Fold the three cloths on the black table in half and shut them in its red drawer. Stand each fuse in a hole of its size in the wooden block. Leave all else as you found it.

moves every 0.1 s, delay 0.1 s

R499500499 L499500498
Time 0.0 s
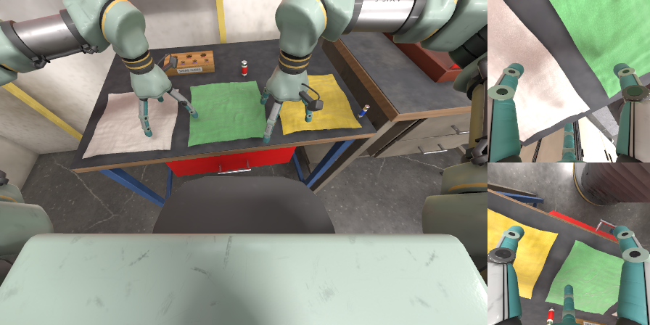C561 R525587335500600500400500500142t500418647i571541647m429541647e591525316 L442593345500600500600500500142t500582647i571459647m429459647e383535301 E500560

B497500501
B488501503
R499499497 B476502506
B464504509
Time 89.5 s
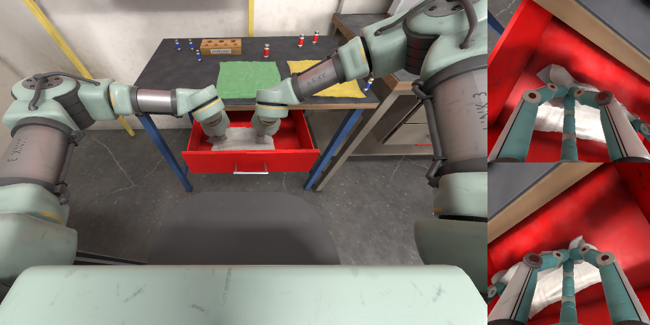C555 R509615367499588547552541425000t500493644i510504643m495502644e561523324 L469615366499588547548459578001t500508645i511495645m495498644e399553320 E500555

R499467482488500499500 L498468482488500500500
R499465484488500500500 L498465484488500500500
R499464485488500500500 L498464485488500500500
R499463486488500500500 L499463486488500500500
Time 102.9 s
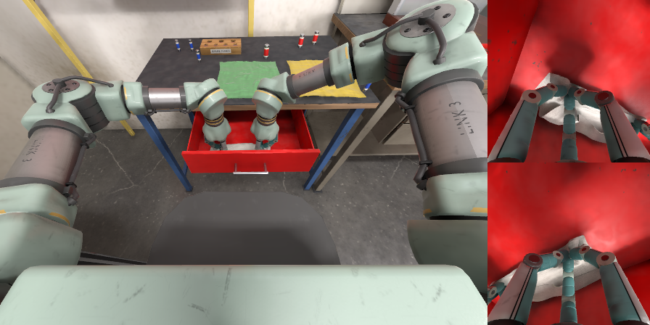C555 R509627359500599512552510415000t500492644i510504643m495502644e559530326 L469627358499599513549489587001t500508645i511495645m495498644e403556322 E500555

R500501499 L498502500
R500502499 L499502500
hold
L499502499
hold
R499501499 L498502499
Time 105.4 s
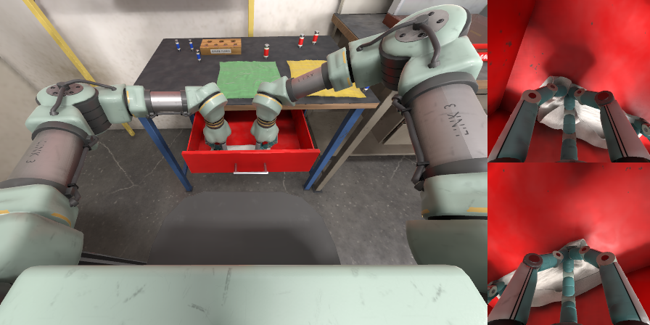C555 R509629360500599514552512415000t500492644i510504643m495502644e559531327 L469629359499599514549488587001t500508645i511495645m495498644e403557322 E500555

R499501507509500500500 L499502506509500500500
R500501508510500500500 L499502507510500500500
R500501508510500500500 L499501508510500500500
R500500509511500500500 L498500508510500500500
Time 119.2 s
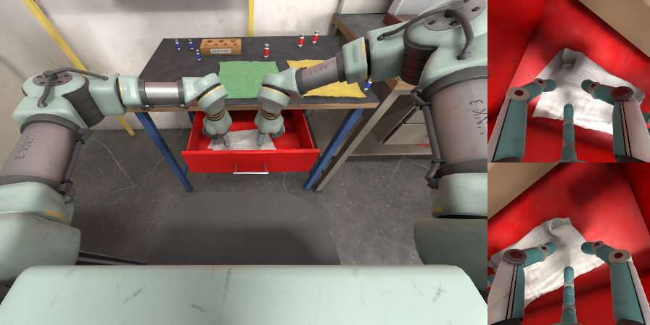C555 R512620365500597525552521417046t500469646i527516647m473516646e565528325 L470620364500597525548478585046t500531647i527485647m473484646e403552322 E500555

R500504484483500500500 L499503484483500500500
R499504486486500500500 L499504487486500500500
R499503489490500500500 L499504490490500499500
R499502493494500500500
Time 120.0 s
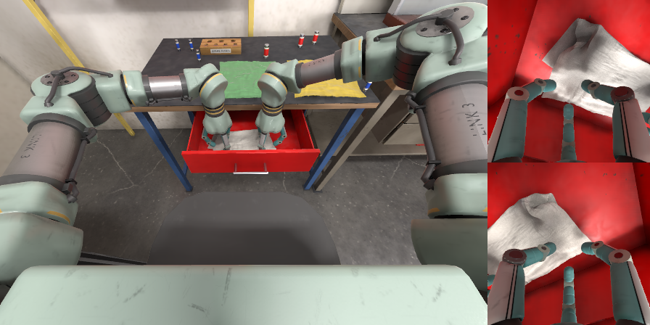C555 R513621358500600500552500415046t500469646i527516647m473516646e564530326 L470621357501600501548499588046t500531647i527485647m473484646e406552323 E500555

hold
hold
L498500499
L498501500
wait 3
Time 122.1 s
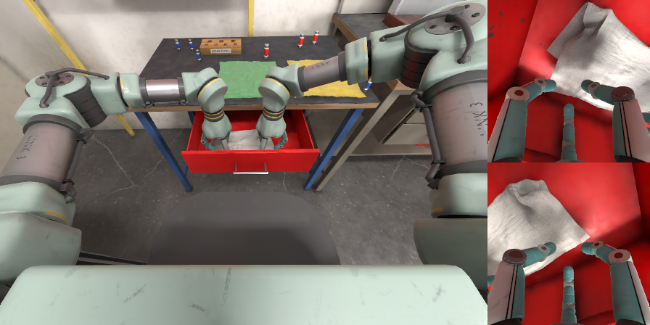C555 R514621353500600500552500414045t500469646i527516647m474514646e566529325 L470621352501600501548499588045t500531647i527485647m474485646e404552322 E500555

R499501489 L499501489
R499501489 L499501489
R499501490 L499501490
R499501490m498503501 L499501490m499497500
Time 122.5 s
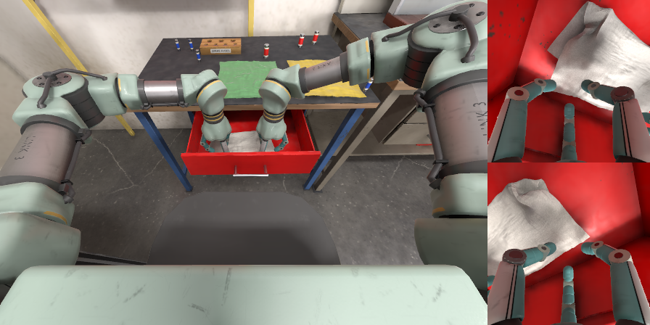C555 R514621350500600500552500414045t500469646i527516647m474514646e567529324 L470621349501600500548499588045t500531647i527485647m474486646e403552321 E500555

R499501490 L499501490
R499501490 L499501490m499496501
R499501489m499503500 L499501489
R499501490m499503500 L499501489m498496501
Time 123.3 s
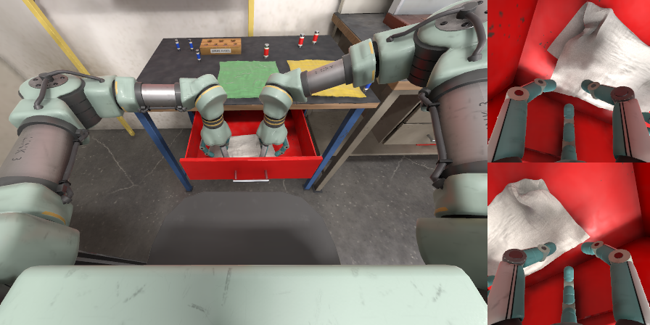C555 R514621346500600500551500414046t500469646i527516647m473515647e568528324 L470621345500600500548499588046t500531647i527485647m473485647e401553321 E500555

R499501490 L498501489
R499501490 L498501489m500497499
R499501490 L499501489500501501500
R499501490 L499502489
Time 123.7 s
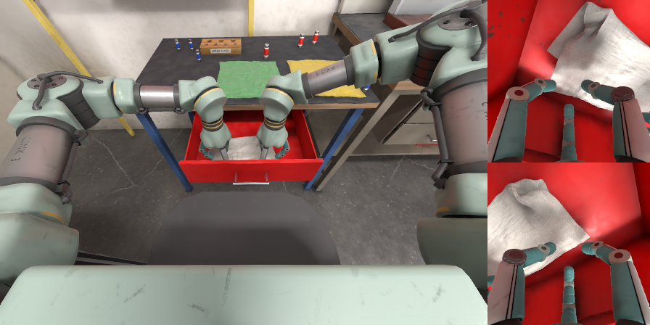C555 R514621343500600500551500414046t500469646i527516647m473516647e569528324 L470621342501600500548499588046t500531647i527485647m473485647e401553320 E500555

R499501490 L499502490
R499501490 L499502490m498497500
R499501491 L499501491
R499501493m499502499 L499501492
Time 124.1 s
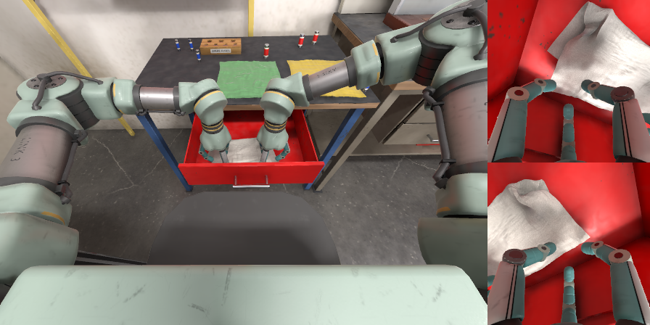C555 R514621341500600500552500414046t500469646i527516647m473516647e569527324 L470622340500600500548500588046t500531647i527485647m474484646e401553320 E500555

R499501495 Lm498497501
hold
Rm498501500
Lm499498500
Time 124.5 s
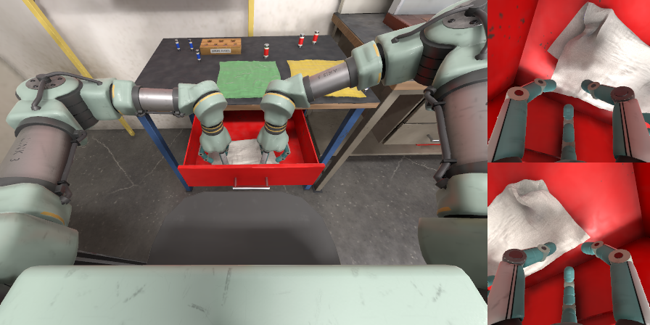C555 R514622339500600500552500414046t500469646i527516647m474516646e569527323 L470622338500600500548500588047t500531647i527485647m472484647e400553320 E500555

hold
Rm498502501
R498502500500499500500 L499502498500500500500m500499500
R499502502500498500500 L499503498500499500500
R499504506500496500500 L499504499501497499500
R499506509501494500500 L499506501501495499500
R499508511501493500500m501499500 L499509501501494499500
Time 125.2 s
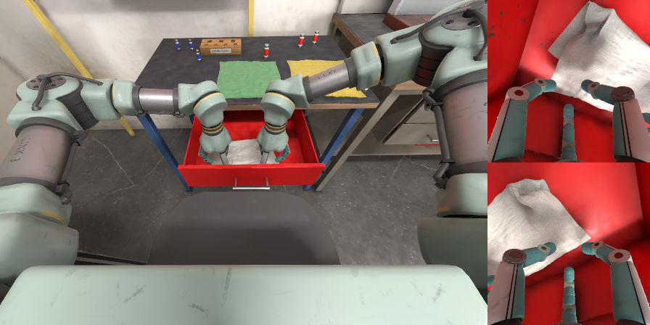C555 R514622340500600500553500415047t500469646i527516647m472517647e569528324 L470622338500600500547500588046t500531647i527485647m473484647e400553320 E500555

R499510510500493500500 L499511501500494500500m500501500
R499511508500494500500m501498500 L499512501500495500500
R499512506500495500500 L499512500500495500500
R499512503 L499512500
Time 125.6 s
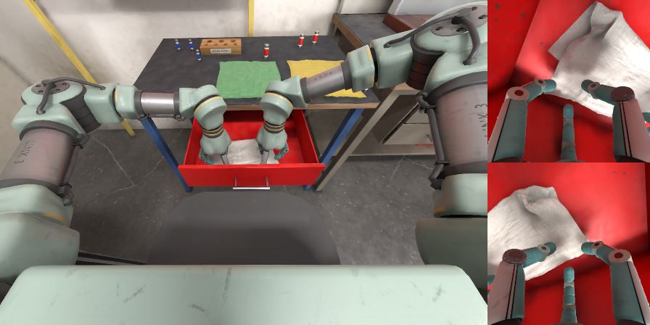C555 R514625344500600500559500420047t500469646i527516647m473516647e568530325 L470625339500600500541500591046t500531647i527485647m473484647e400556320 E500555

R499510502 L499510499500497500500
R499507500500499500500 L499507499
hold
hold
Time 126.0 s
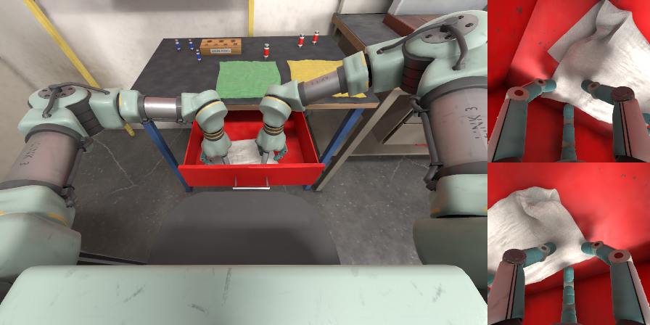C555 R514628345500600500562500421046t500469646i527516647m473515647e568532325 L470628339500600500538500593046t500531647i527485647m473484647e400558320 E500555

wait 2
L499502499
R499502499
L499503499
R499503499
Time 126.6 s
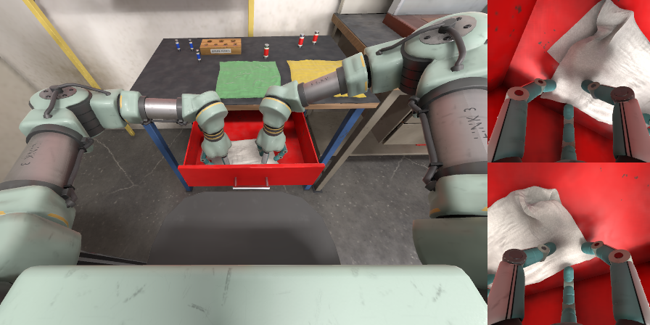C555 R514628345500600500562500421046t500469646i527516647m473515647e568533325 L470628339500600500537500593046t500531647i527485647m473484647e400558320 E500555

R499503500 L499503500
R499503500 L499503500
R499503500
R499503499 L499502499
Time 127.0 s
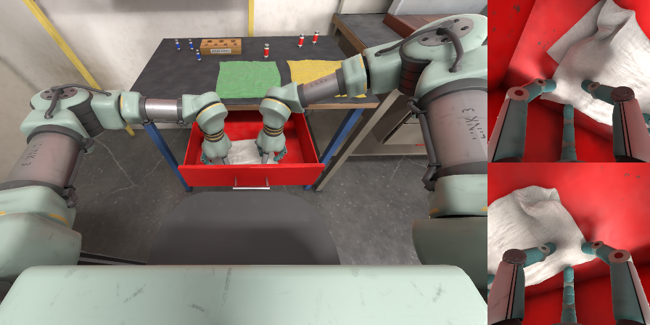C555 R514629345500600500562500421046t500469646i527516647m473515647e568533326 L470629339500600500537500593046t500531647i527485647m473484647e401559320 E500555

R499503499
L499502499
hold
L499503499
R499502499
Rt500500501
L499502499
hold
Ri501500501
Rm501501500
Rt500499500 Lt500501501m501501500
hold
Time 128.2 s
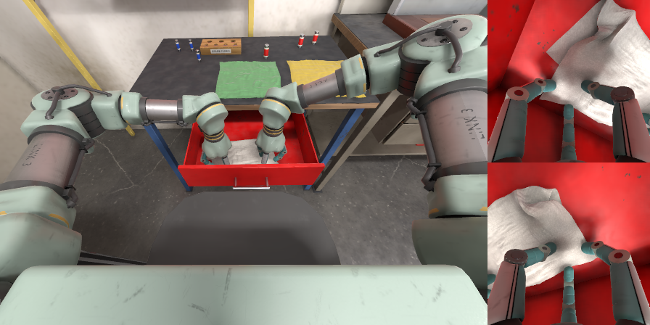C555 R514629345500600500562500421046t500469647i527516647m473516647e568533326 L470629339500600500537500593046t500531646i527485647m473484647e401559320 E500555

hold
Rm500499500
Rt500508500i493496500m506496500 L499502499500500500500t500492500i494504500m506504500
R499502499t500512500i489494500m510493500 Lt500487500i490506500m510506500
Rt500512500i489494500m510494500 L500503499t500487500i489506500m510506500
Rt500502499i498498499m503498499 Lt500498499i498501499m502501499
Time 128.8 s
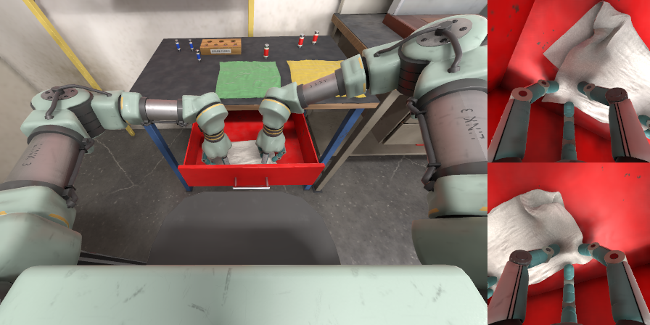C555 R514629345500600500562500421035t500475647i522513647m478513647e567533326 L470629339500600501537499593035t500524647i523487647m478488647e401559320 E500555

Rt500506498i494496497m507496497 L499502499t500495498i493504497m507504497
R500501499500500499500t500508497i491495496m509495496 Lt500493497i491505496m510505496
R499501499
R499501499i495497498 L499502499m506503498
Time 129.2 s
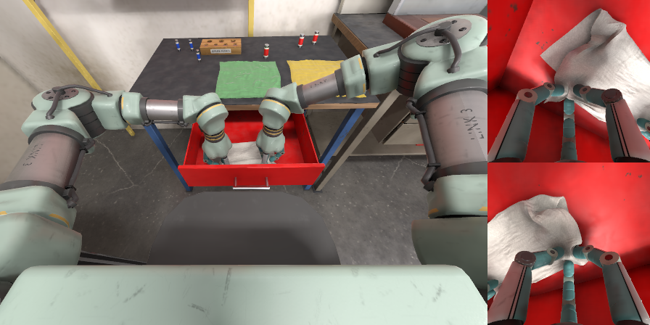C555 R514629345500600500562500421013t500485645i512507644m487507644e567534326 L471629339500600500538500593013t500515645i513493644m488493644e401559320 E500555

Ri497498499 Lt500497499
R499502499t500502499m502499499
R498502500t500502500 L500502499m503501499
Li499501500
Rm502499500
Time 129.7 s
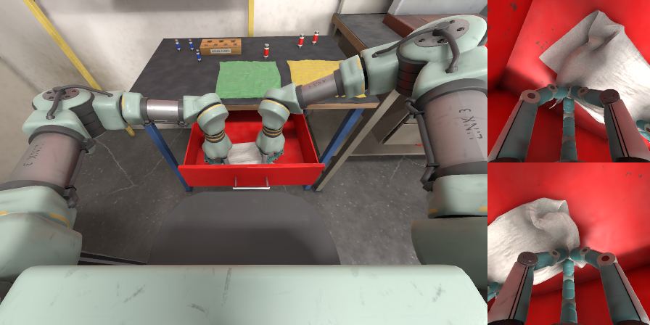C555 R513630345500600500562500421007t500488644i509505643m490505643e567534326 L471630339500600500537500593007t500512644i509495643m490494644e401559320 E500555

Rt500502500m503499500 L500502499t500498500
R498502499i497498499
Li498501500
Ri498499500 Lt500498499m503502499
R498502499t500500501i499499500m500499500 L500502499
Rt500499501i501500501m499500501
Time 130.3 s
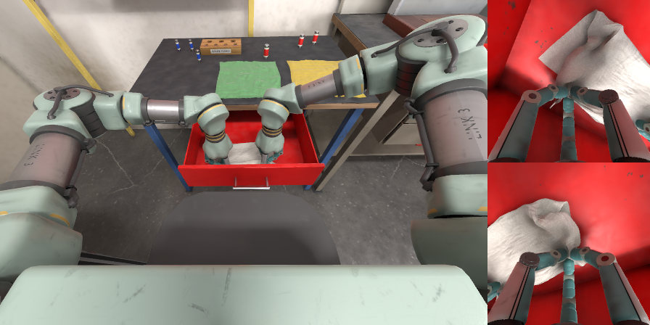C555 R513630345500600500562500421006t500489645i509506644m491505644e567534326 L471630339500600500537500593006t500512644i509495643m490494644e401559321 E500555

R498502499m498501501 Lt500499500i499500500m502501500
Li500499500m501501500
Rt500498501i501501501m498501501 Lt500500501i501499501
Ri502501501 Li502499501m500500501
Lt500501501i502498502m499500501
Rm498501501 Li502498502
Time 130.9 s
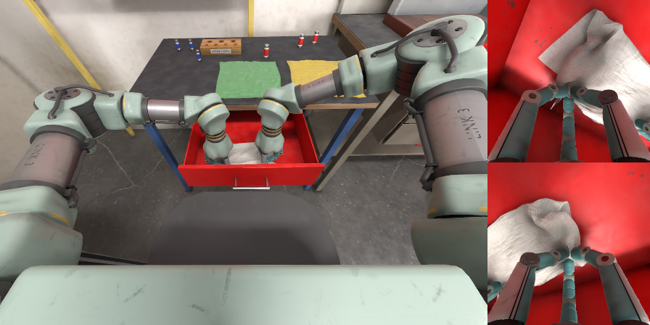C555 R513630345500600500562500421007t500489645i510506645m490506645e566534326 L471629339500600500537500593006t500511645i509495644m490494645e401559321 E500555

Lm499500500
Rt500498501 Lm499500501
Lt500502501i502499501
Lm499500501
hold
Lt500500501i501500500
R499502499t500503499i495496497m504497498 Lt500496499i495503497m505503497
Rt500508496i488493493m511494494 L499502500t500491496i488507493m512507493
R499501499t500512494i484490490m515491491 Lt500487493i484510490m516510489
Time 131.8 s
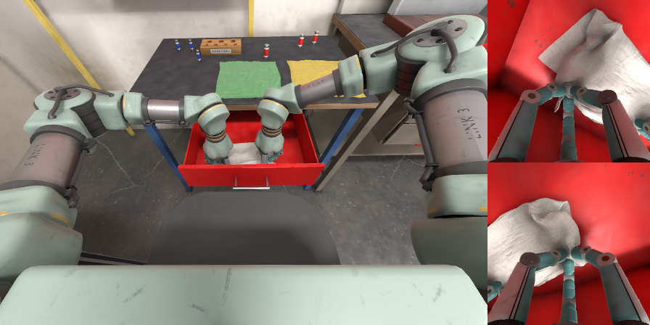C555 R513630345500600500562500421008t500489645i511506645m490506645e566534326 L471629339500600500537500593008t500511645i511494645m490494646e401559321 E500555

L499501499
R499502499
R499502499i486492491 L499501499m515508491
hold
R499501499 L499502499
hold
hold
hold
Rm514492491
R499502500
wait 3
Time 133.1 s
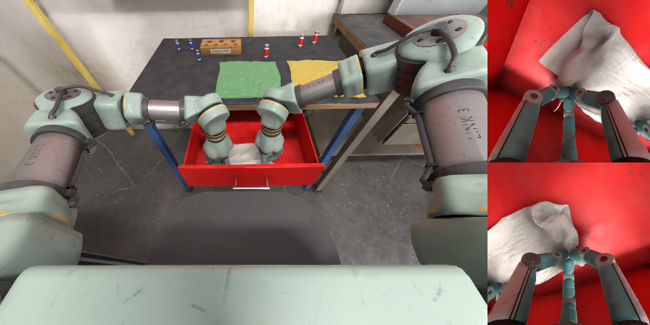C555 R513630345500600500562500421003t500491644i508505644m492504644e566534326 L471630339500600500537500593001t500508644i508497643m491495644e401559321 E500555

R499498499 L499498499
R499493499 L498493500500501500500
R499486499500501500500 L498486500
R499480500 L497480501500501500500
R499475500500502500500i486492491 L497474501500502500500
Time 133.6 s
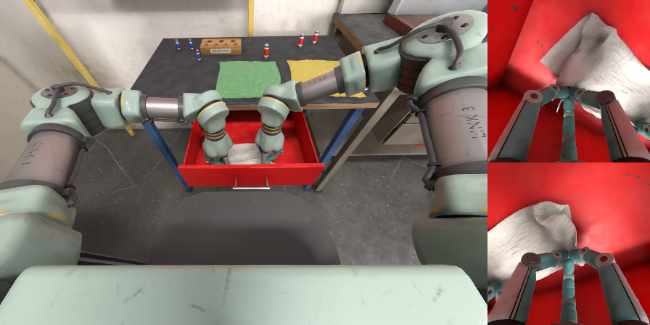C555 R513627345500600500562500421002t500491644i508505644m492504644e567532326 L471627339500600500538500592001t500508644i508497643m492495644e401558320 E500555

R499471500500503500500 L497471502
R499470501 L498470504500503500500
R499469502500503500500 L498470506500503500500
R499469502 L498469507500503500500
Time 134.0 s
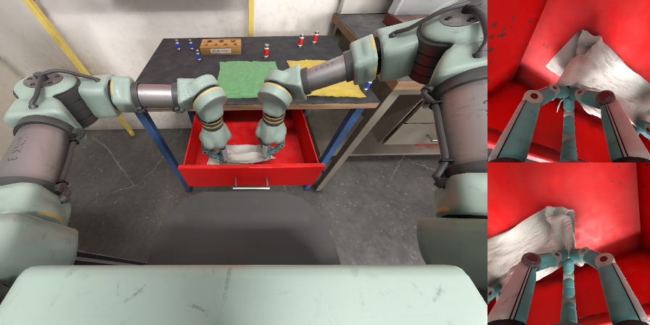C555 R513618345500600500559500420002t500491644i508505644m492504644e568527324 L471618340500600500540500592001t500508644i508497643m492495644e400552321 E500555

R499469502500503500500 L498469508500503500500
R498469502500503500500 L498469507500503500500
R498469502500503500500 L498470506
R499469501 L498470504500503500500
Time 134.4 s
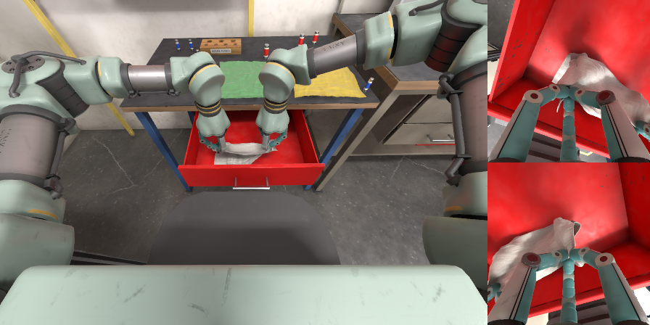C555 R513608346500600500557500418002t500491644i508505644m492504644e569521322 L470608343500600500543500590001t500508644i508497643m492495644e400545320 E500555

R499469501500502500500 L498469502
R499468499500502500500 L498469501500502500500
R499468499 L497468500
R499468497 L497468499500501500500
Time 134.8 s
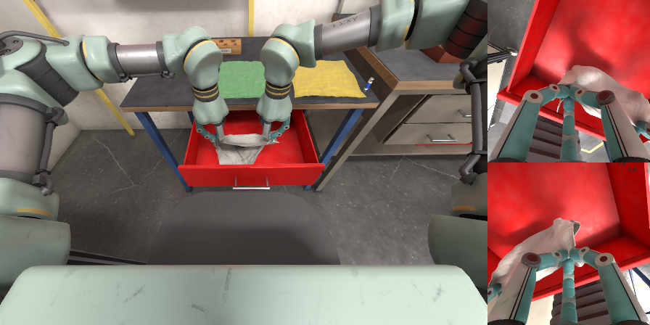C555 R512598346500600500555500416002t500491644i508505644m492504644e569515319 L470598344500600500545500589001t500508644i508497643m492496644e401538320 E500555

R499468497500501500500 L497468498500501500500
R498467496 L497468497
R498467495500502500500 L498468497500501500500
R498468495 L497468496500502500500
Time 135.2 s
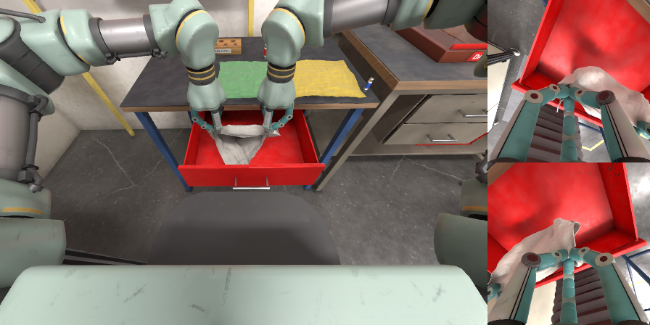C555 R512587346499600500554500416002t500491644i508505644m492504644e570509316 L469587344500600500546500589001t500508644i508497643m492496644e400531318 E500555

R498469494 L498469496
R498470494500501499500 L498470496
R498471493 L498471495500501500500
R498472492e510485486 L498472493
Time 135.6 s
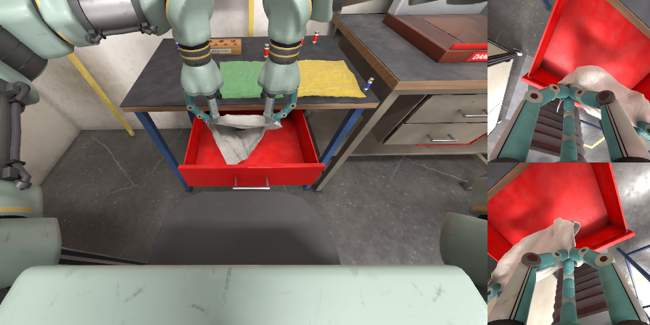C555 R512577344500600500553500415002t500491644i508505644m492504644e570503313 L469577343500600500548500588001t500508644i508497643m492496644e400524316 E500555

R499473490e512485485 L498473491
R499474486 L498474487
R499475483 L498475484
R499476479 L498476480
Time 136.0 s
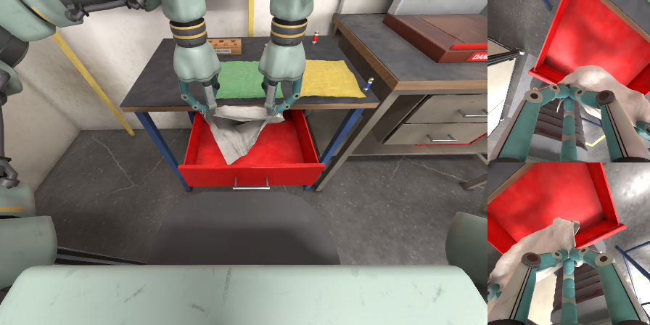C555 R512568341500600500552500415002t500491644i508505644m492504644e570498309 L469568340500600500548500588001t500508644i508497643m492496644e400518314 E500555

R499477477 L498477477
R500478476 L499479475
R500481477 L499481476
R499485480 L499485479
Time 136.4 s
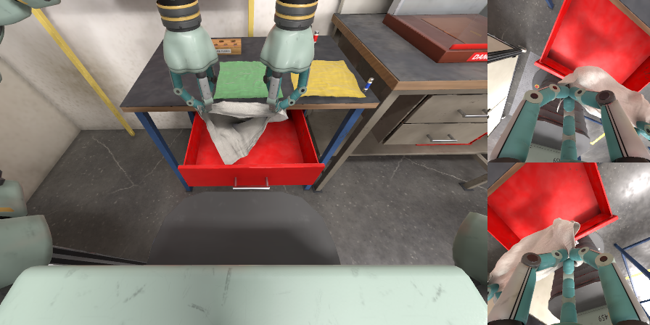C555 R512561334500600500552500415002t500491644i508505644m492504644e571493305 L469561333500600500548500588001t500508644i508497643m492496644e399514312 E500555

R499489484 L498489483
R499493490 L498494489
hold
hold
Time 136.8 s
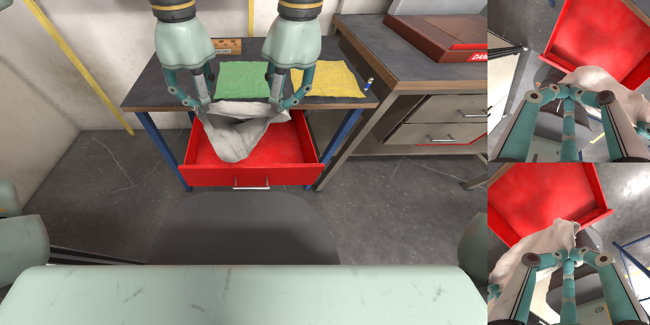C555 R512557329500600500552500415002t500491644i508505644m492504644e572490302 L469557329500600500548500588001t500508644i508497643m492496644e399511310 E500555

hold
hold
hold
hold
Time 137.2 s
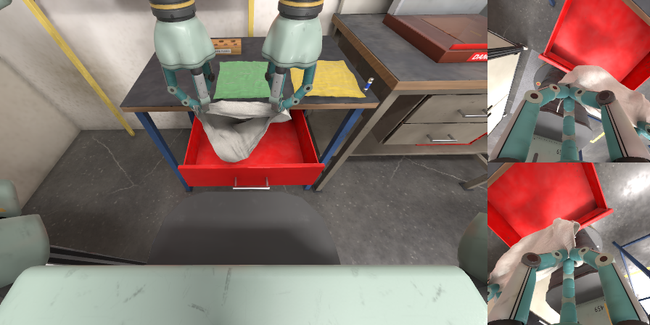C555 R512557329500600500552500415002t500491644i508505644m492504644e572490302 L469557328500600500548500588001t500508644i508497643m492496644e399511310 E500555

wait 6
R502501501 L501501501
R505501504 L504501504
R509501509 L509501509
R512501512 L513501512
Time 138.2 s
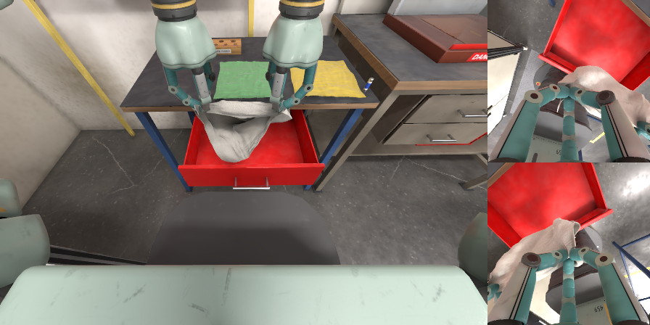C555 R513557330500600500552500415002t500491644i508505644m492504644e573490302 L470557329500600500548500588001t500508644i508497643m492496644e399511310 E500555

R516501515500501500500 L516501514
R518501516 L518501516
R519501517 L519502516
R520501517 L519502516
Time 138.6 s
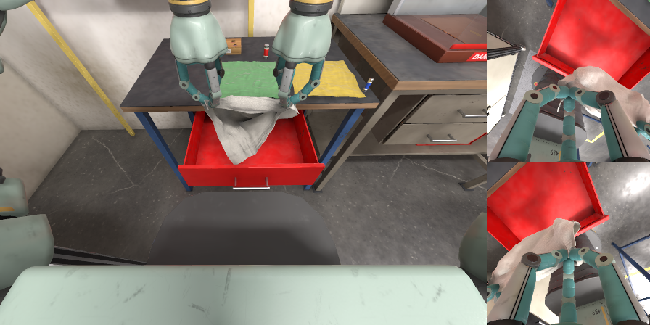C555 R518557334500600500552500415002t500491644i508505644m492504644e576491301 L475557333500600500548500588001t500508644i508497643m492496644e405510312 E500555

R520502516 L520503516
R520502515 L520502515
R521502515 L520503514
R521502514 L521503513
